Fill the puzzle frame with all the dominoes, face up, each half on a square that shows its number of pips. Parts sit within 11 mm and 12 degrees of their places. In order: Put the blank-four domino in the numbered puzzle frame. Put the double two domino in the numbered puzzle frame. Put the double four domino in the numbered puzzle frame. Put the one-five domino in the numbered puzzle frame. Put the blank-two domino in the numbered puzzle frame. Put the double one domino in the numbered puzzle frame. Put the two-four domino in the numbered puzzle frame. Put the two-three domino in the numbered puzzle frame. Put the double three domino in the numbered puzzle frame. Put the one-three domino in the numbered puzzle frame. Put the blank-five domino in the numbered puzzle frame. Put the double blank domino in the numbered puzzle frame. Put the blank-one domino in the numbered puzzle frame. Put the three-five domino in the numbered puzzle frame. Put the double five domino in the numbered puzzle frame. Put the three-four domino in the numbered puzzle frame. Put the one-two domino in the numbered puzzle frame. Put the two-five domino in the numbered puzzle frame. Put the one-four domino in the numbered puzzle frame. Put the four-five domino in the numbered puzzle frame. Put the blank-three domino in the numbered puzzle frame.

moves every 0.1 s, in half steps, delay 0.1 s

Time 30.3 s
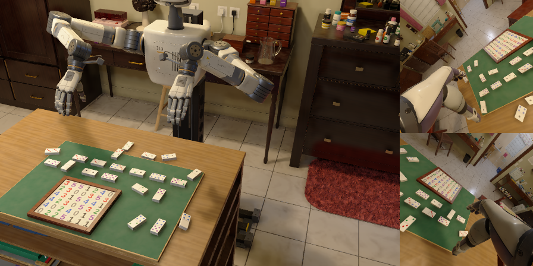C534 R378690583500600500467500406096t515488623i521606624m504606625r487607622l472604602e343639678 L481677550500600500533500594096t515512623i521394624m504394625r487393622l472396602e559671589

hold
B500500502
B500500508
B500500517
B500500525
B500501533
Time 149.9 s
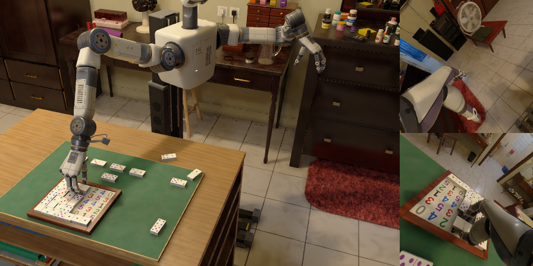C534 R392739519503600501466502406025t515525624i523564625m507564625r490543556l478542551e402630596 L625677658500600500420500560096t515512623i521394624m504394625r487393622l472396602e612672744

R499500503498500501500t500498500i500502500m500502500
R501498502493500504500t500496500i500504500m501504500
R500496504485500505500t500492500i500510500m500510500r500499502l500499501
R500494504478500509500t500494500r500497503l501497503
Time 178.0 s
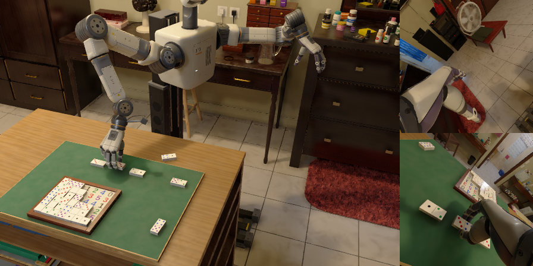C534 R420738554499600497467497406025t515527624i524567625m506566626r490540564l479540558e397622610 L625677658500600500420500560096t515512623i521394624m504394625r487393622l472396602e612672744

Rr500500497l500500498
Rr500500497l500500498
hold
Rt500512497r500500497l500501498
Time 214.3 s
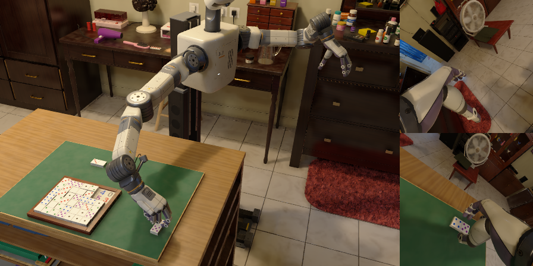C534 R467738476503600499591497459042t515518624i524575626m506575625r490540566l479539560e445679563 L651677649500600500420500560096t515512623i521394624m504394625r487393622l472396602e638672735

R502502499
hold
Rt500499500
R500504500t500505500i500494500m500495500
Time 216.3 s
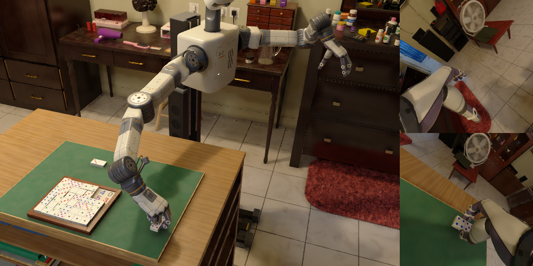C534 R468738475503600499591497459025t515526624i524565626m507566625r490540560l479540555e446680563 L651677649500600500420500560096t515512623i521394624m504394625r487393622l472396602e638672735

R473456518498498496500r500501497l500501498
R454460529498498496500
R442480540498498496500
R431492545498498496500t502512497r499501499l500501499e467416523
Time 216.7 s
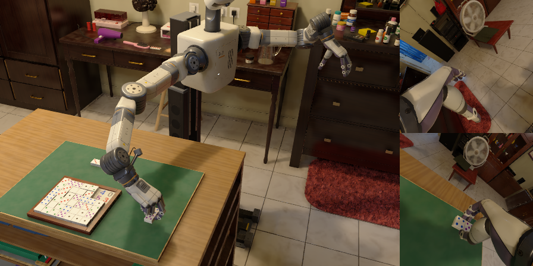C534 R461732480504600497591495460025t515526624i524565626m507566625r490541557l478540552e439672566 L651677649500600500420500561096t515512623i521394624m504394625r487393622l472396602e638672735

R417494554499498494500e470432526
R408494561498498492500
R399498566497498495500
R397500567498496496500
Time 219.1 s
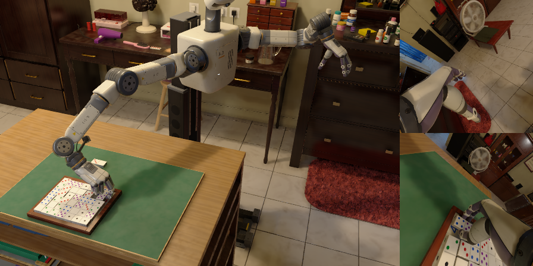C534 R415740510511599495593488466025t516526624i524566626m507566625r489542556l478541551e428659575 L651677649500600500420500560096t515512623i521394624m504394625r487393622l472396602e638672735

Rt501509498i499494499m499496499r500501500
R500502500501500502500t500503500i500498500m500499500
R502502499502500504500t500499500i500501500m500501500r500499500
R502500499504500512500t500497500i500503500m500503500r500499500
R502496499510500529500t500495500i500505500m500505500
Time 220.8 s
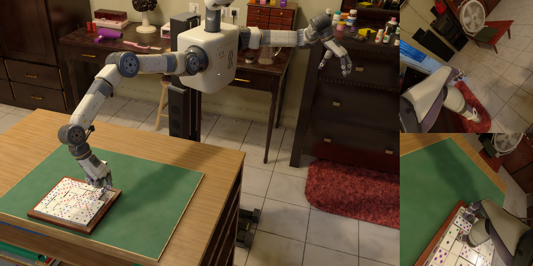C534 R409732515479598504595521476043t515517624i524575626m506576626r490540566l479539560e429644578 L652678649500600500420500560096t515512623i521394624m504394625r487393622l472396602e638672735

R470492615505394473500
R470496615508392476500
R473502616512390483500
R473510613513394489500
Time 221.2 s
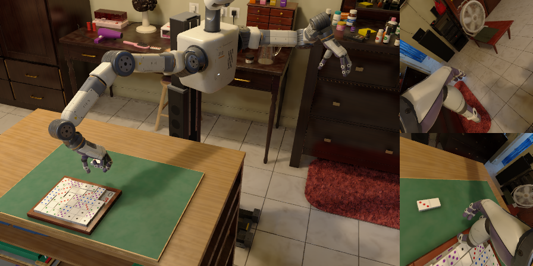C534 R404730537496600496590505543043t515517624i524575626m506576626r490540566l479539560e425644582 L651677649500600500420500560096t515512623i521394624m504394625r487393622l472396602e638672735

R477526598509406496500e500470513
R483542578506426499500e498482510
R490542552504450500500
R493530530503470501500
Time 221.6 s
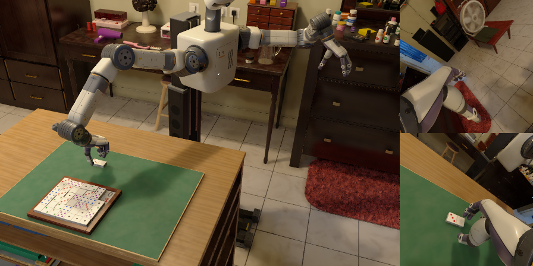C534 R400735557502600501545498589043t515517624i524575626m506576626r490540566l479539560e425639585 L651677649500600500420500560096t515512623i521394624m504394625r487393622l472396602e638672735

hold
R500504504501496502500
hold
hold
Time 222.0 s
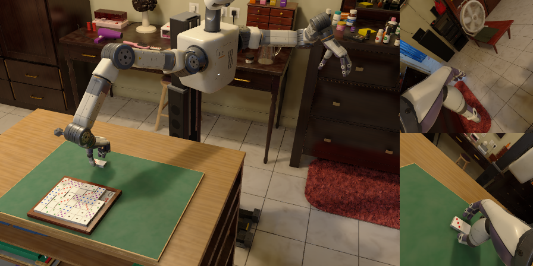C534 R399739561501600503533497595043t515517624i524575626m506576626r490540566l479539560e425638585 L651677649500600500420500560096t515512623i521394624m504394625r487393622l472396602e638672735

R500512500t500505500i500493500m500495500
R500522500502500499500
R502520499t500505500i500493500m500494500
R502510499t500504500i500493500m500494500
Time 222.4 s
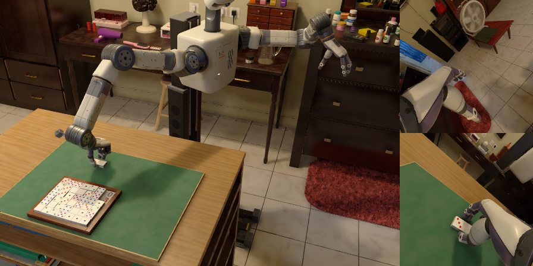C534 R399741561501600503532497595035t515521624i524570626m506572626r490540566l479539560e425640584 L651677649500600500420500560096t515512623i521394624m504394625r487393622l472396602e638672735

R500504500t500504500i500493500m500494500
Rt499504500i500493500m500494500
Rt500499500i500499499m500494500
R500498500t500503499i499496498m500499499
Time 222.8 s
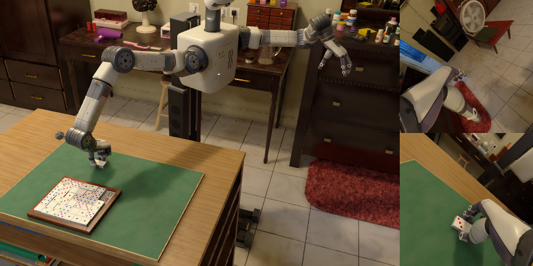C534 R399743561501600504532496595026t515524625i524564626m506565626r490540566l479539560e425641583 L651677649500600500420500560096t515512623i521394624m504394625r487393622l472396602e638672735

R500484500t501508498i499494498m500498498r500500499l500500499
R500470500t501514497i499493499m500497498r500500497l500500497
R500474500t501514497m500495498
Ri499492498r500500497l501500497
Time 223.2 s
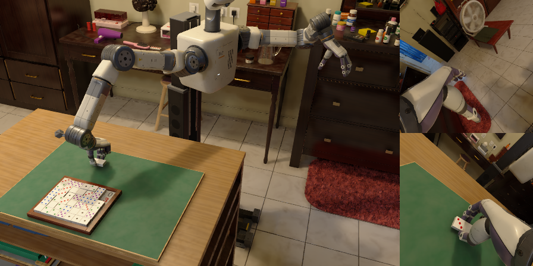C534 R399740561501600504532496595025t515524624i524563626m507564625r490540565l479539559e425639584 L651677649500600500420500560096t515512623i521394624m504394625r487393622l472396602e638672735

R500498500r500500497l501501497
hold
R501496497r500500497l500500498
R508478485500488500500l500500498
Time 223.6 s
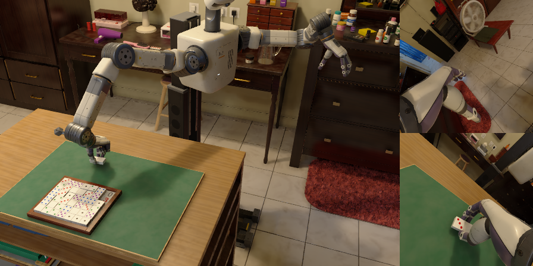C534 R399738561501600504532496595025t515524624i525563626m507564625r490540561l479540555e426638585 L651677649500600500420500560096t515512623i521394624m504394625r487393622l472396602e638672735

R516458465500470500500r500501497l500500498
R533462428501440502500
R548478394499414503500t502513498r500501498l500501498
R558494373499398503500
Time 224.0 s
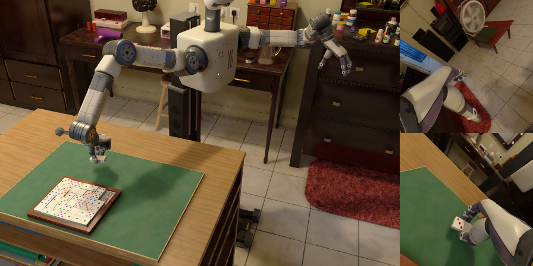C534 R402732554500600504511496599025t515524624i525563626m507564625r490541558l479540553e428635584 L651677649500600500420500560096t515512623i521394624m504394625r487393622l472396602e638672735

R557498372499396503500
R557504372499394503500t503513497r500501499l500501499
R556506379497398504500
R548512394496412502500e509538478
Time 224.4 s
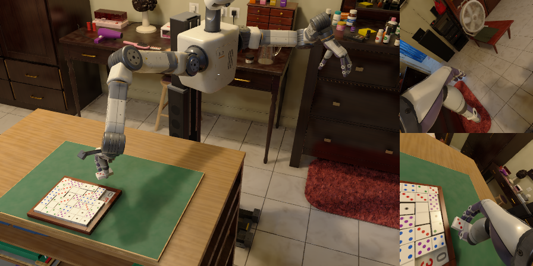C534 R414731527496600502442496581025t515524625i525563626m507564625r490542557l478541551e434641575 L651677649500600500420500560096t515512623i521394624m504394625r487393622l472396602e638672735

R539516416496430502500
R525518443497454499500
R515516468498472501500
R505510487498488501500
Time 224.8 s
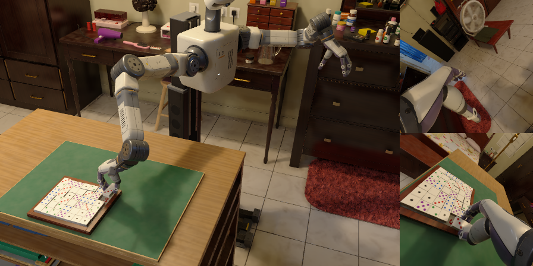C534 R422733509495600499409496542025t516524625i525563626m507564625r490542556l478542551e436648571 L651677649500600500420500560096t515512623i521394624m504394625r487393622l472396602e638672735

R501504497
hold
hold
R499504498500500496500
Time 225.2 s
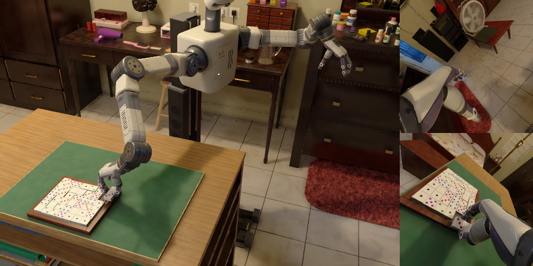C534 R423735508495600498407496537025t516524625i525563626m507564625r490542556l478542551e436649571 L651677649500600500420500561096t515512623i521394624m504394625r487393622l472396602e638672735

R497510499503498492500
R497516499
R498518501
R500514500
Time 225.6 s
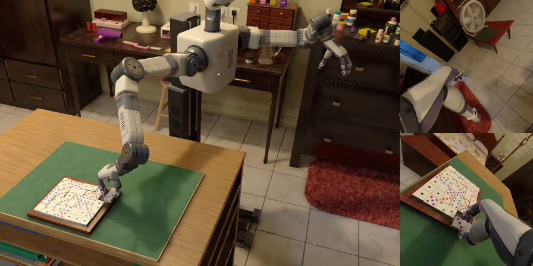C534 R422737507499600499407499536025t516524625i525563626m507564625r490542556l478542551e436650571 L651677649500600500420500560096t515512623i521394624m504394625r487393622l472396602e638672735

R500508500
hold
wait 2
Rt501510498i499494498m499497499r500501500
Rt500503500i500498500m500499500
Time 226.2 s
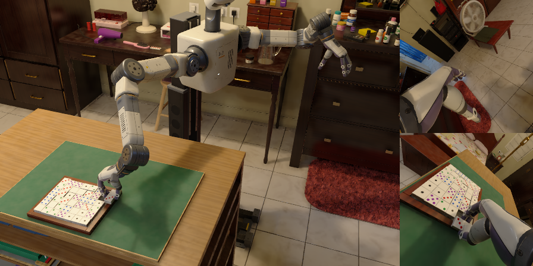C534 R422738507498600499407499536025t516524625i525563626m507564625r490542556l478542551e436651570 L651677649500600500420500560096t515512623i521394624m504394625r487393622l472396602e638672735

R500502500501500502500t500499500i500501500m500501500r500499500
R502500499504500509500t500497500i500503500m500503500r500499500
R505498497511500526500t500495500i500505500m500505500
R504496498513500540500t500491499i499514499m500510500r500499504l500499503
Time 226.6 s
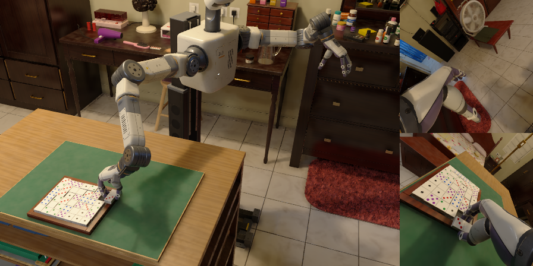C534 R422738507494600501407494536030t515521625i525565626m507566625r490542556l478542550e436652570 L651677649500600500420500560096t515512623i521394624m504394625r487393622l472396602e638672735

R487498506510500533500t500496499i499510499r500499503
R468498511t500499500r500499507l501498506
R464496513t500502500l500499503
R472498511i500499500
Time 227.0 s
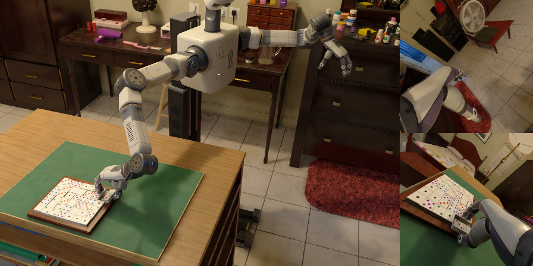C534 R419737509476597507410476535047t515514624i524576625m507575625r491540562l478540555e437659568 L651677649500600500420500560096t515512623i521394624m504394625r487393622l472396602e638672735

R483502506t500507500r500500502l500500502
R488502504t499512500r500500502
R494492501t499516499
R496476502t500518499l501500502
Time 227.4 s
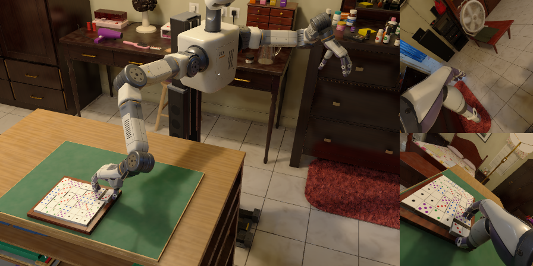C534 R417737510477597506410476535054t515507625i524575625m507576625r491540565l478540558e437656568 L652678649500600500420500560096t515512623i521394624m504394625r487393622l472396602e638672735

R495448503499500494500t500520498
R496426502497500484500t500503500
R498410501493500477500t500496501
R498410501491500473500t500493501
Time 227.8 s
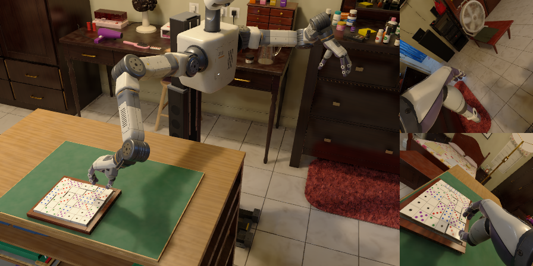C534 R416726510484599505408483536037t515524624i524575625m507576625r491540566l479540559e437647571 L651677649500600500420500561096t515512623i521394624m504394625r487393622l472396602e638672735

R496426500492500475500
R496446500495500480500
R498472501499500489500
hold
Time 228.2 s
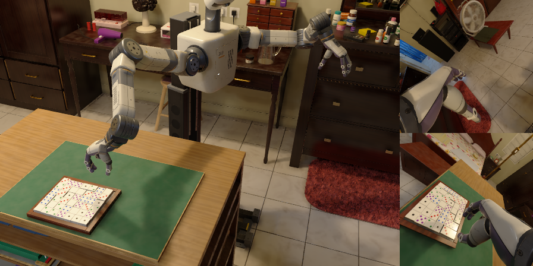C534 R416712510499600500407500536042t515518624i524575625m507576625r491540566l479540559e434635578 L651677649500600500420500561096t515512623i521394624m504394625r487393622l472396602e638672735

hold
hold
hold
hold
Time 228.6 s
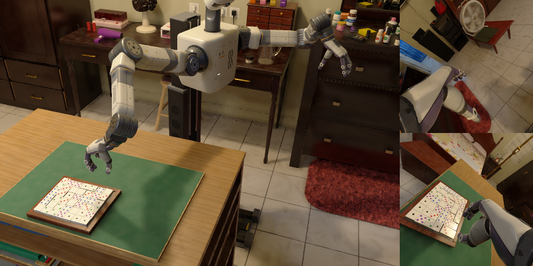C534 R416711510500600500407500536042t515518624i524575625m507576625r491540566l479540559e434634578 L651677649500600500420500560096t515512623i521394624m504394625r487393622l472396602e638672735

hold
hold
hold
hold
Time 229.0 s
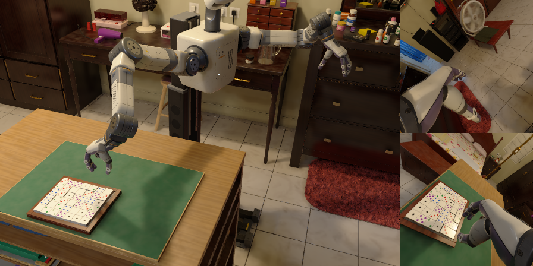C534 R416711510500600500407500536042t515518624i524575625m507576625r491540566l479540559e434634578 L651677649500600500420500560096t515512623i521394624m504394625r487393622l472396602e638672735

hold
hold
hold
hold
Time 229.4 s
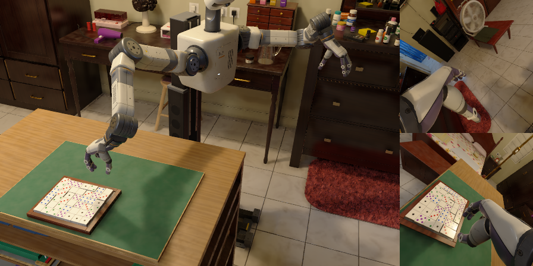C534 R416711510500600500407500536042t515518624i524575625m507576625r491540566l479540559e434634578 L651677649500600500420500560096t515512623i521394624m504394625r487393622l472396602e638672735

done
